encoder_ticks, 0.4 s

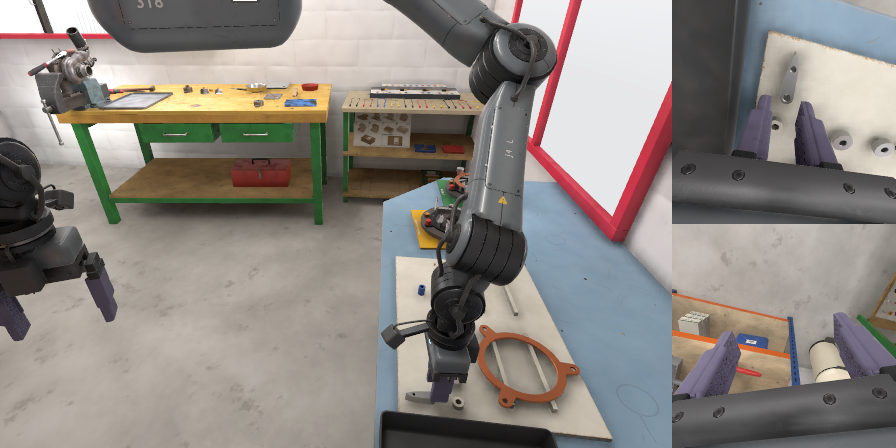R joints 65 56 -95 126 -76 -26 157, 307 -243 259, 0 0 -100, 0 100 0, 94. L joints 53 36 -100 70 -49 -17 -171, 431 272 57, 0 0 -100, -93 37 0, 26. Torso joints 618. Base. Camera 753 -5 613, -82 25 -52, 30 95 -1
2783,2686,970,3477,1178,1748,3833,94,2654,2457,905,2846,1487,1855,106,26,618,0,0,2048

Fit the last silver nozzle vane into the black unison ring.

2784,2687,970,3478,1177,1749,3835,94,2665,2437,853,2822,1521,1880,115,26,617,0,0,2048
